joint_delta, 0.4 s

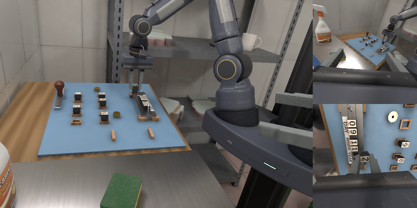R joints 80 10 46 112 -30 52 92, 305 -450 93, 0 0 -100, 94 -35 0, 23. L joints 15 14 2 118 68 69 56, 419 97 262, 22 -96 -18, -96 -25 15, 110. Torso joints 514. Base. Camera 813 219 416, -62 -66 -42, -76 64 12

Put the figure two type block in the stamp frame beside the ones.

R546465470554535441471495 B500500500
